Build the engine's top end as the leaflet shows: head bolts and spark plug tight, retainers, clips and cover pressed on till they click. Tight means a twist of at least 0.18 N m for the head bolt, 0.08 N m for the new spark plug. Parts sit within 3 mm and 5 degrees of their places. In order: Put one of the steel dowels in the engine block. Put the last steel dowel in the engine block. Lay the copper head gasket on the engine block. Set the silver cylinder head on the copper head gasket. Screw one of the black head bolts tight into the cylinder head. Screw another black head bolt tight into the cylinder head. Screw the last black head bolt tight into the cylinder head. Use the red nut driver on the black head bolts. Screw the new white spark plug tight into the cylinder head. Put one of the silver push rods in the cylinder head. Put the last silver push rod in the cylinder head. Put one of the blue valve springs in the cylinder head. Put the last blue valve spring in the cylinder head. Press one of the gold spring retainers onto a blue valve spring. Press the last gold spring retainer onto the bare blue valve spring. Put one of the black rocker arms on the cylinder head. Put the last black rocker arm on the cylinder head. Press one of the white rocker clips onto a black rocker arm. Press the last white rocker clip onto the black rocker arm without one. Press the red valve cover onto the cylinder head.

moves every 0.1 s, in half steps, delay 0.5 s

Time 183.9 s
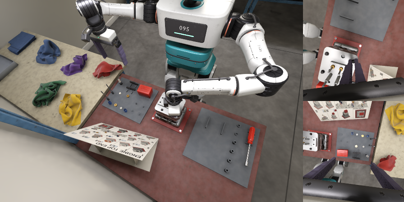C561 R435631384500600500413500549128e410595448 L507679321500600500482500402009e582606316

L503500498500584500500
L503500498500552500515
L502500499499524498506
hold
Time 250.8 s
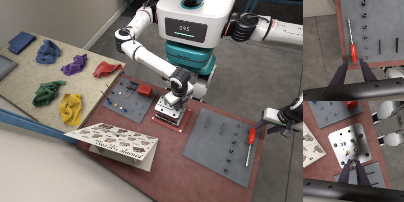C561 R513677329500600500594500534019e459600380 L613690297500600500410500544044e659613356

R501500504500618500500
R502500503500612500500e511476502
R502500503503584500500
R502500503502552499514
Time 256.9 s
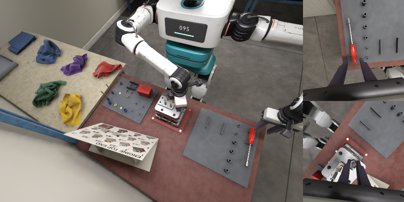C561 R513677329500600500501500400020e462592381 L613690297500600500410500544044e659613356

R500498500500450500500
R500500500500406500500
R500500500502386499500
R500500500500382500500
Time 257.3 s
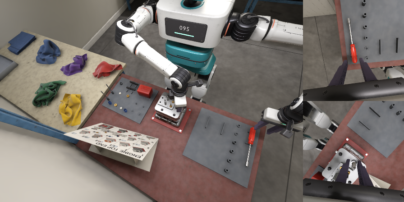C561 R513677329500600500501500400028e462592381 L613690297500600500410500544044e659613356

R500500497499382498500
R500500500500382500500
R500500500500382500500
R501500502500382500500
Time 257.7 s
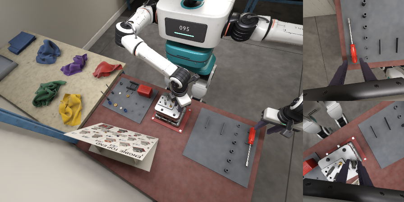C561 R513677329500600500557500418028e460595380 L613690297500600500410500544044e659613356

R500500500500384500500
R500500500500384500500
R500502500500382500500
R500500500500382500500
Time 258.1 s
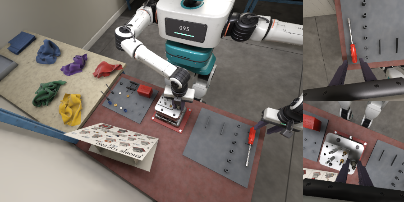C561 R513677329500600500600500493028e459599380 L613690297500600500410500544044e659613356

R500500500502382499500
R500500500502382499500
R499500498499382498500
R500500500500382500500
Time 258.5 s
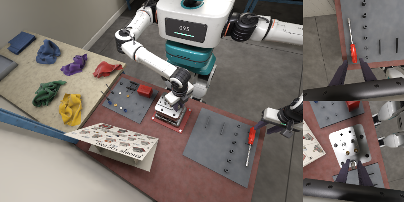C561 R513677329500600500576500566028e459601380 L613690297500600500410500544044e659613356

R500500500500382500500
R502500499500388500500
R500500500500416500500
R500500500500448500494
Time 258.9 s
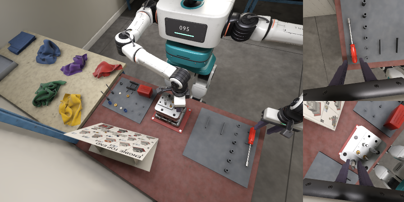C561 R513677329500600500484500599028e458605380 L613690297500600500410500544044e659613356

R500500500500476500500
hold
hold
R500500500500500500494
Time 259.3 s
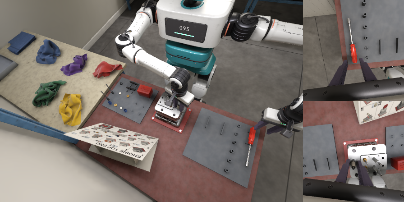C561 R513677329500600500419500558028e458606379 L613690297500600500410500544044e659613356

hold
hold
hold
R500500500500548500494
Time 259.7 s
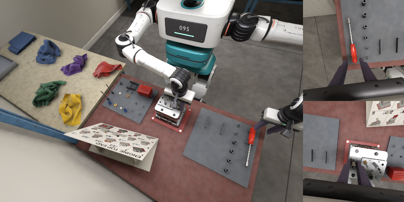C561 R513677329500600500413500549022e458607379 L613690297500600500410500544044e659613356

R500502500500596500500e501486502
R500502500500610500500
R498502501501610502500
R498502501501612502500
R498502501500612500500
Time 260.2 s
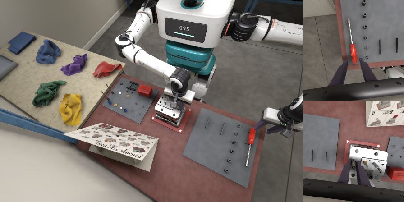C561 R513677329500600500421500561020e458606379 L613690297500600500410500544044e659613356

R498502501500612500500
R498502501501612502500
R500502503501612502500
R500502503500610500500
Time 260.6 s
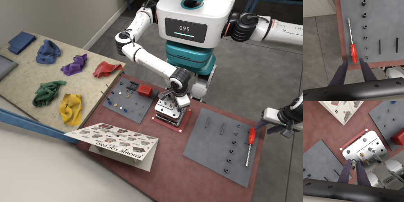C561 R513677329500600500493500600020e458604380 L613690297500600500410500544044e659613356

R500502503500610500500
R500502503503612500500
R500502503503612500500
R500502503501612502500
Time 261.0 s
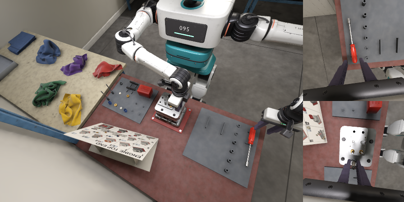C561 R513677329500600500571500571020e458602380 L613690297500600500410500544044e659613356

R501502504500612500500
R501502504500610500500
R501502504503610500500
R502502503503612500500
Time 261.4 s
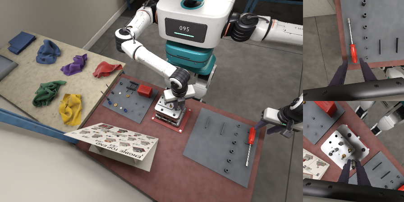C561 R513677329500600500600500493020e459600380 L613690297500600500410500544044e659613356

R502502503501612502500
R502502503500606500500e510476503
R501502502502580499500
R501502502502550499500
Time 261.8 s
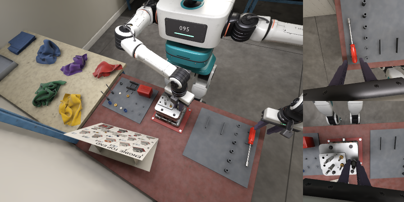C561 R513677329500600500561500421020e460597380 L613690297500600500410500544044e659613356

R500502503501526502500
R498502501501510502494
hold
hold
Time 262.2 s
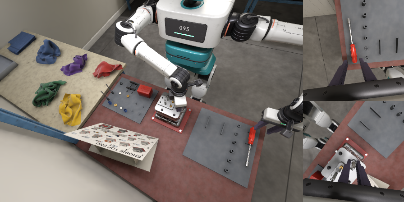C561 R513677329500600500491500400021e461593381 L613690297500600500410500544044e659613356

hold
hold
hold
hold
